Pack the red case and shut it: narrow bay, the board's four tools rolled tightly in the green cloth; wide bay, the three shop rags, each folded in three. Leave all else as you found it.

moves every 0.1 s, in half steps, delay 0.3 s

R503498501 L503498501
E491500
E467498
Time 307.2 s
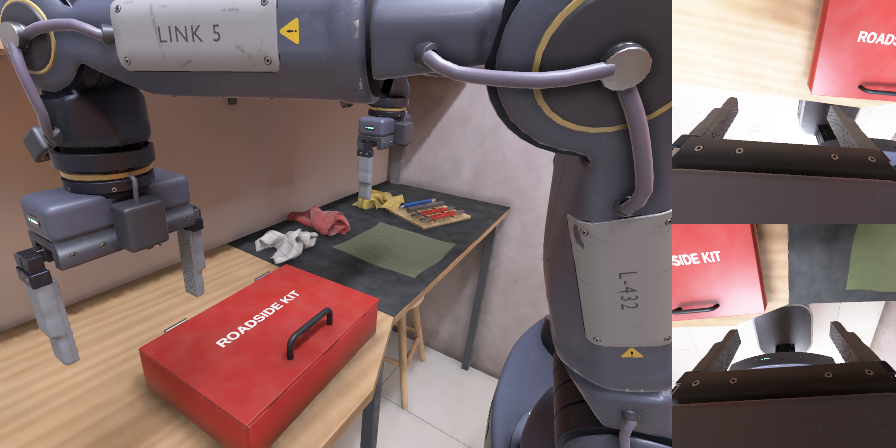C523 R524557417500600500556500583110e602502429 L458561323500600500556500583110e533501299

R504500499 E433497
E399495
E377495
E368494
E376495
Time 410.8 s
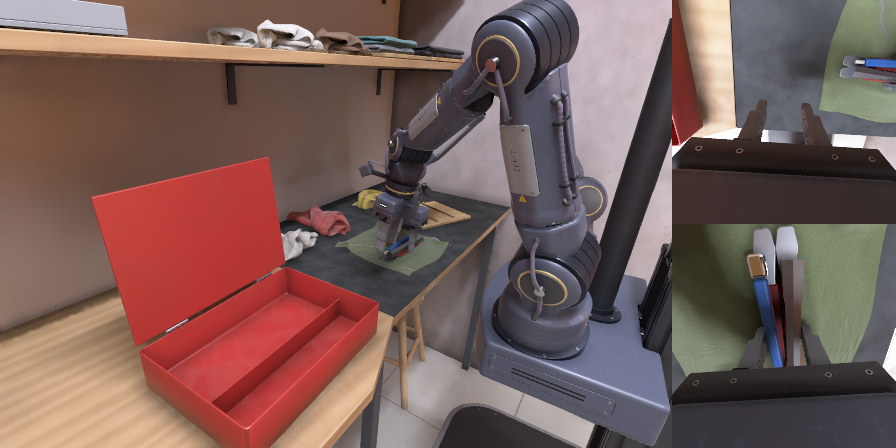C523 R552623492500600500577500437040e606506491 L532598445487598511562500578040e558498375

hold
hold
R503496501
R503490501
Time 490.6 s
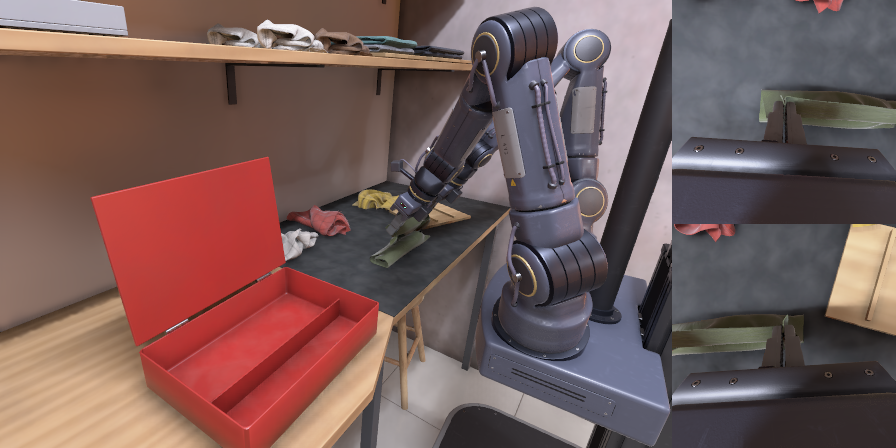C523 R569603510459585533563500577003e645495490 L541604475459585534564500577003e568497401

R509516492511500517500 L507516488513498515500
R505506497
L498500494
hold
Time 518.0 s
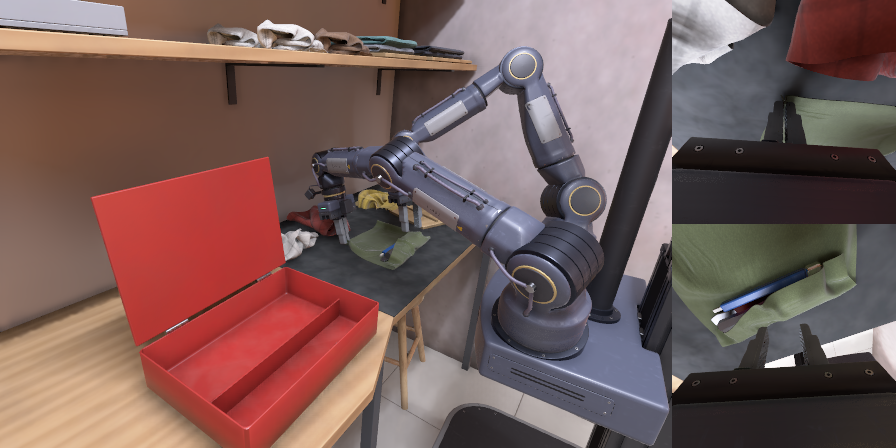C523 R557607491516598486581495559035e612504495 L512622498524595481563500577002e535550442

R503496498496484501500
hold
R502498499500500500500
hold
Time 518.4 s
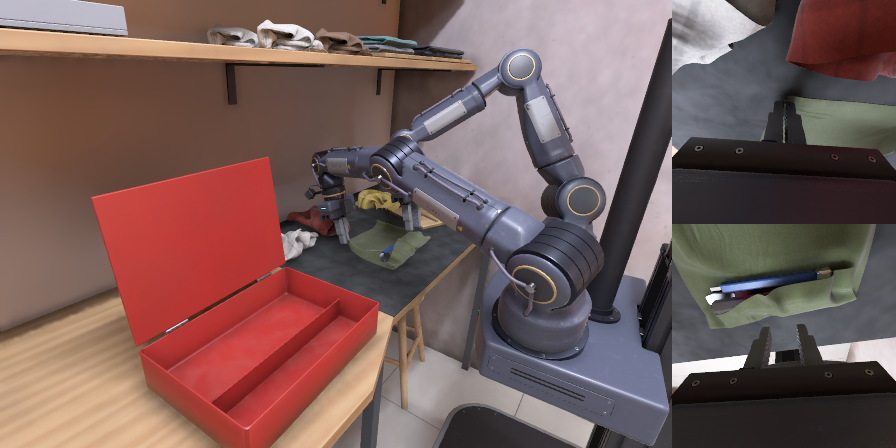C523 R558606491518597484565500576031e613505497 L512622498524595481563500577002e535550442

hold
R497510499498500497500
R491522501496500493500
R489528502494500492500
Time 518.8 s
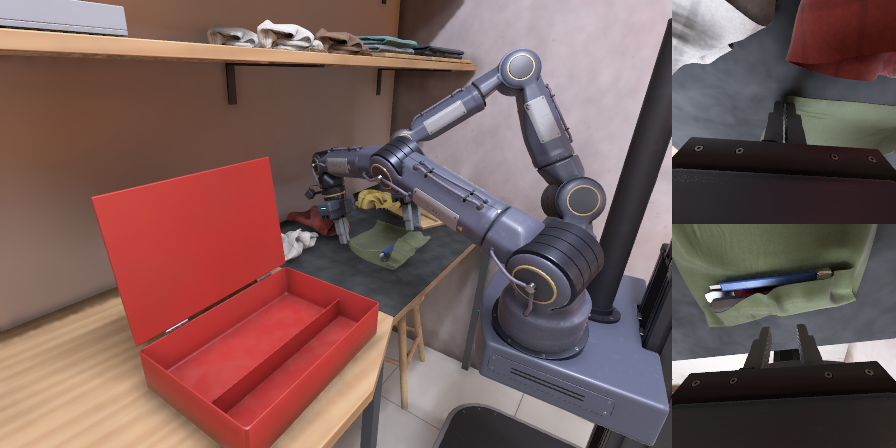C523 R558606491518597484565500576031e613505498 L512622498524595481563500577002e535550442

R489528502493500493500
R491526501494500494500
R493524500496500493500
R497516499
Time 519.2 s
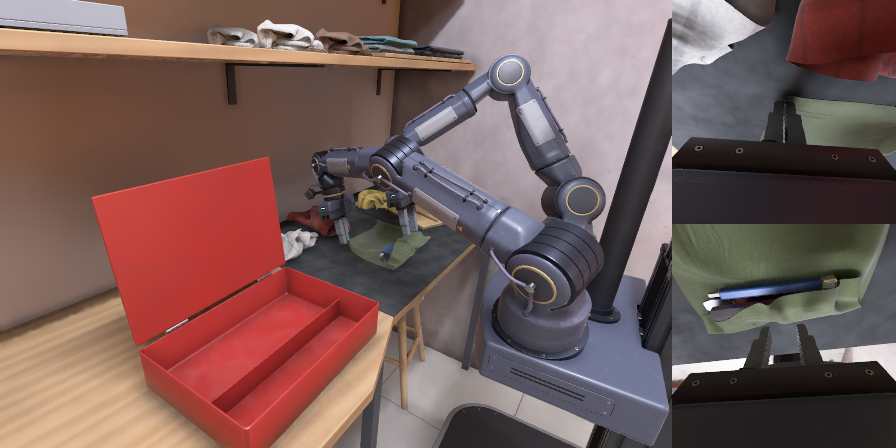C523 R556610491523595481565500576031e608508499 L512622498524595481563500577002e535550442

R500510500
R502510499
R502508499
R502504499
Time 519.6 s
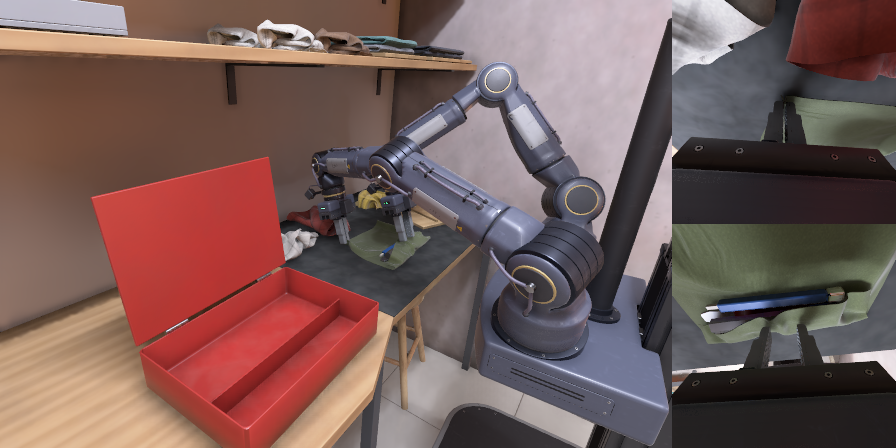C523 R555615492526594478565500576031e602513500 L512622498524595481563500577002e535550441

R502502499498500501496
hold
hold
hold
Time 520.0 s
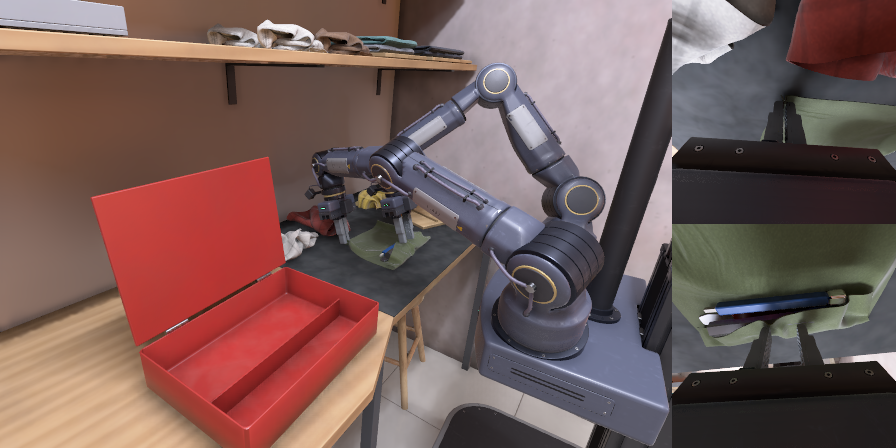C523 R555616492526594478565500576031e602513501 L512622498524595481563500577002e535550441

hold
R501502497500500500497
hold
hold
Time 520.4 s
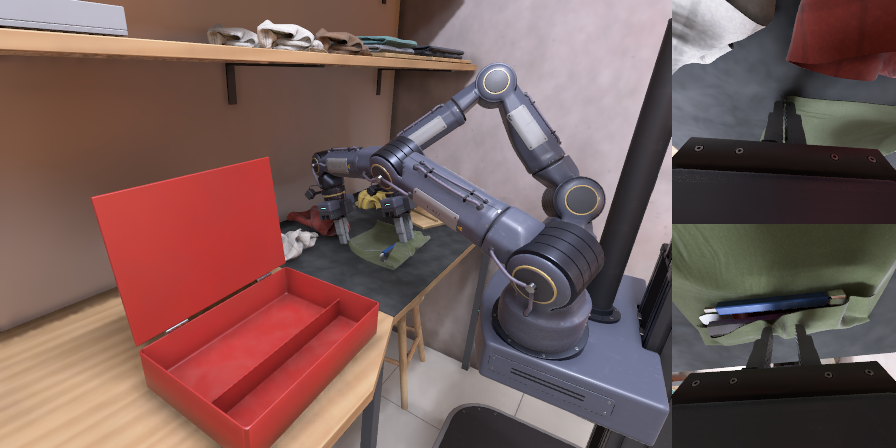C523 R555616492526594477565500576027e602513501 L512622498524595481563500577002e535550442

R502502499501500502496
hold
hold
hold
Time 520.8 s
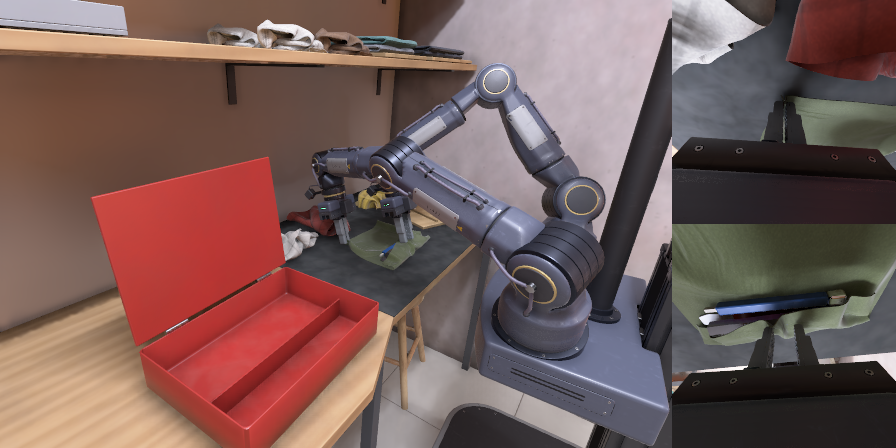C523 R555616492526594478565500576020e602513501 L512622498524595481563500577002e535550442

R501502497500500500496
hold
R501502497500500500497
hold
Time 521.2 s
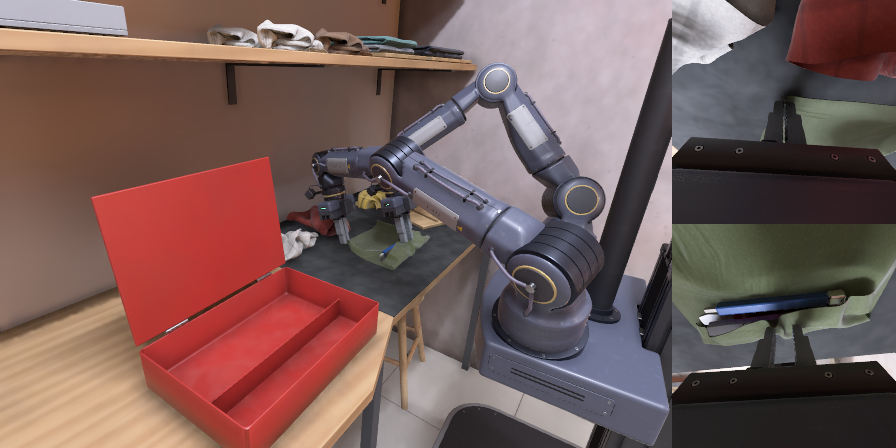C523 R555616492526594478565500576016e602513501 L512622498524595481563500577002e535550442

R502502499
hold
R502502499500500500496
hold
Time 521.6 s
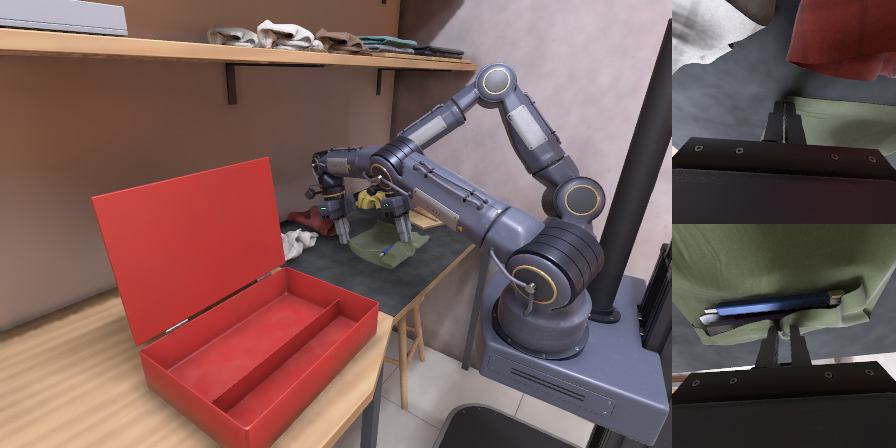C523 R555616492526594478565500576013e602513501 L512622498524595481563500577002e535550442

R502502499500500500497
hold
R501502497500500500497
hold
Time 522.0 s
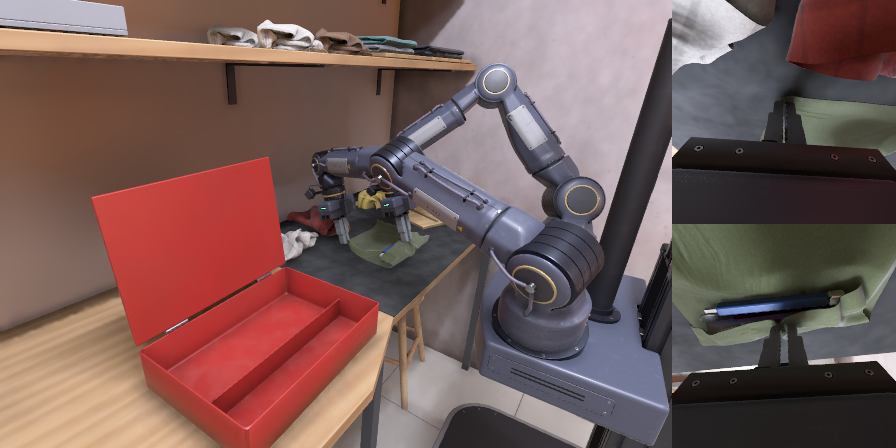C523 R555616492526594478565500576003e602513501 L512622498524595481563500577002e535550442

hold
R502502499498500501505
hold
hold
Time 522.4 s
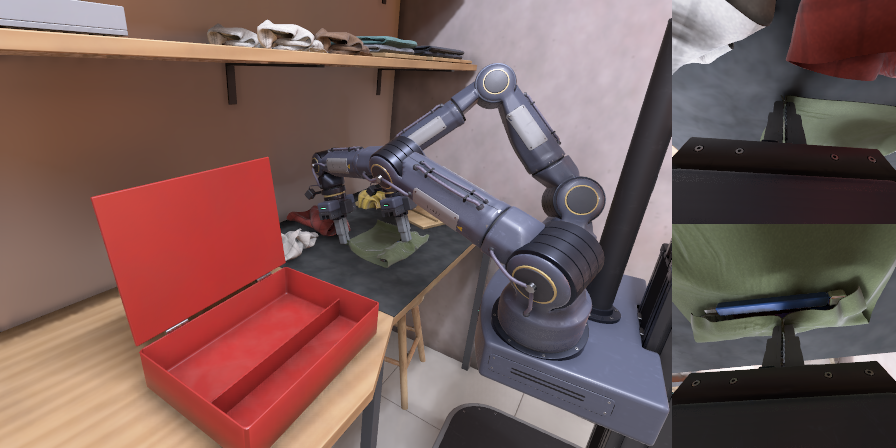C523 R555616492527594478565500576002e601513501 L512622498524595481563500577002e535550442

hold
hold
hold
hold
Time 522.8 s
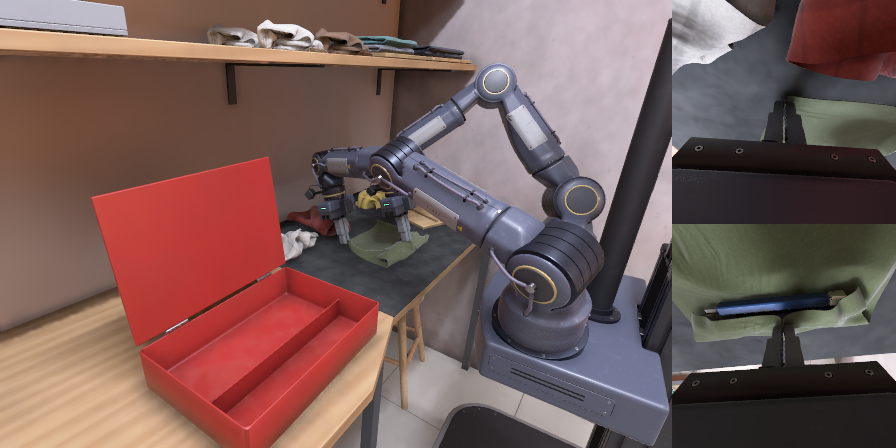C523 R555616492526594477565500576002e602513501 L512622498524595481563500577002e535550442

R504494495509500511500
R507488493519500521500
R512482489525500529500
R515482487525500529500
R519486485527500530500
R519492485526500528500
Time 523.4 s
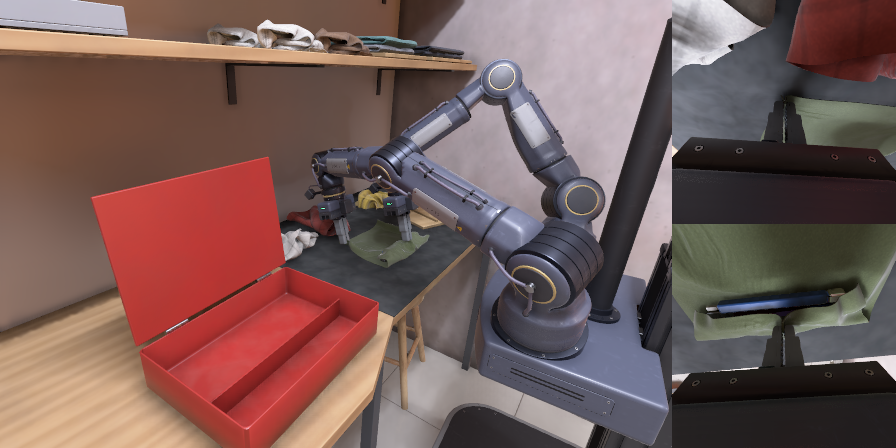C523 R555615491520597483565500576002e605510499 L512622498524595481563500577002e535550442

R519496482525500529500
R519502482525500529500
R521508481525500529500
R519512482525500529500
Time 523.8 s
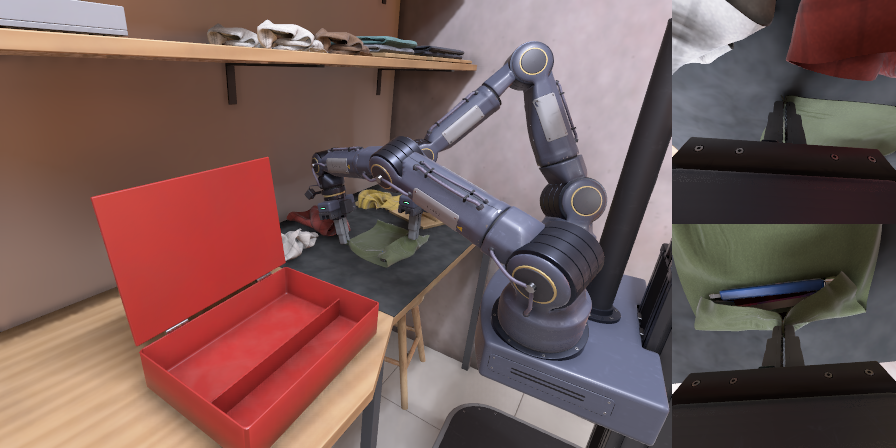C523 R559613489498600502565500576002e617501491 L512622498524595481563500577002e535550442

R519514485525500529500
R516514484525500529500e492496370
R513512487519500521500
R511508488512500514514
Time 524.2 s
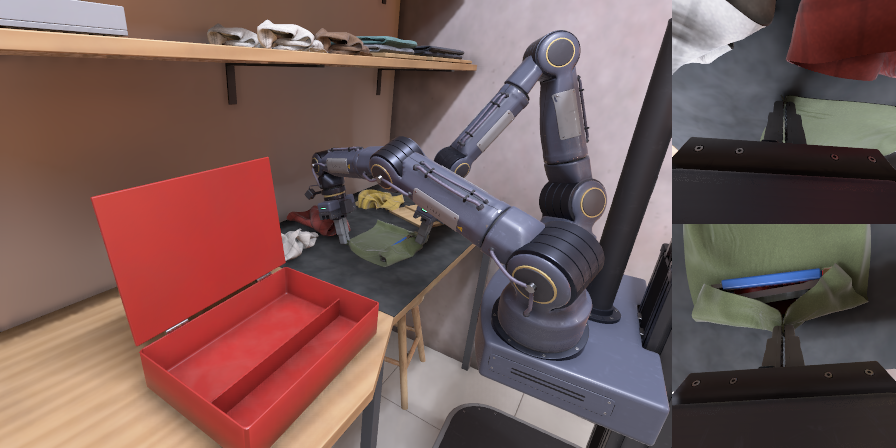C523 R563614485478596519565500576002e623496479 L512622498524595481563500577002e535550442

R510504493506500508500
R510502493502500503524
R513502491499502498500
R514500488496502493528
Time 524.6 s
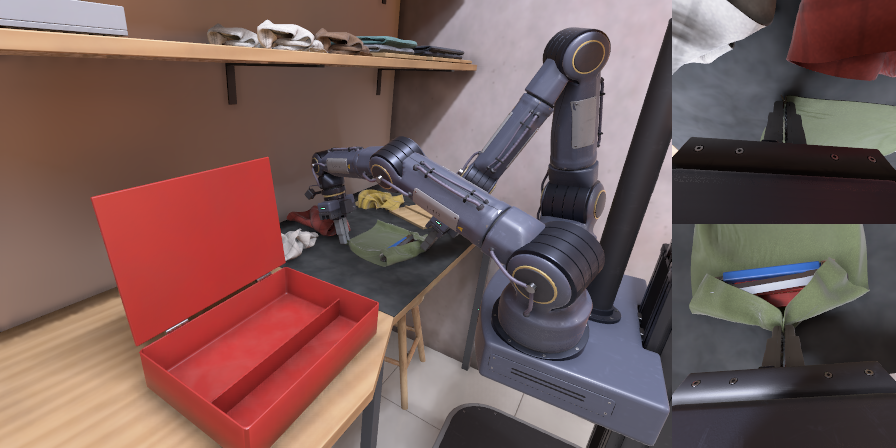C523 R565617483463588531564500577002e622497453 L512622497524595481563500577002e535550442

R515494487488500486500
R514486488482500481500
R508468497479500476500
R498456501478502474500
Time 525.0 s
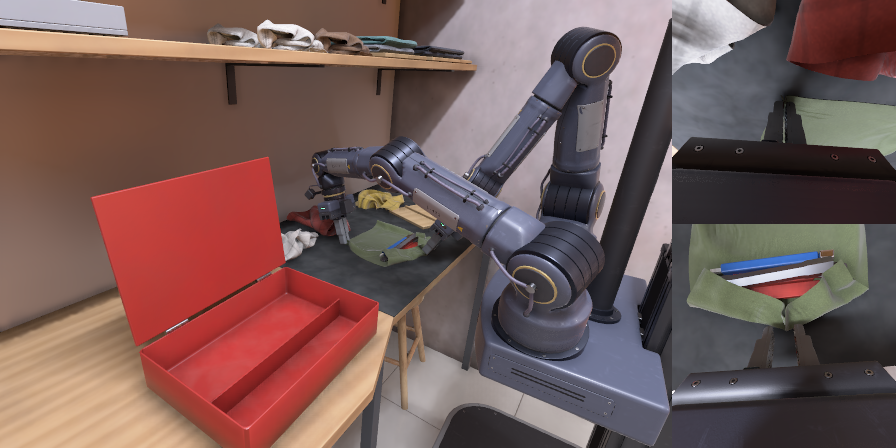C523 R568618481464588531565500576031e623496452 L512622497524595481563499577002e535550442

R493464504479512483500
R489482505482524491500
R488492508487532495500
R488492511489534495500
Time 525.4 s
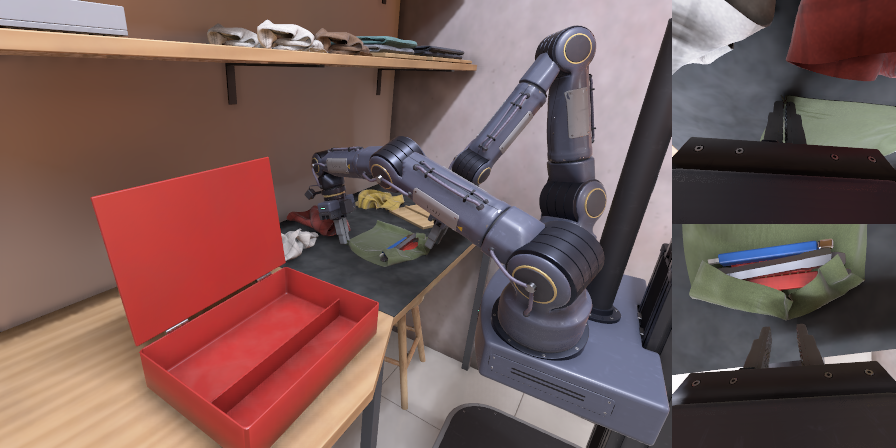C523 R569612480479596519565500576030e629494480 L512622498524595481563500577002e535550442

R489492509489534495500
R489494509489536495500
R489494509489536495500
R489492509491534494500
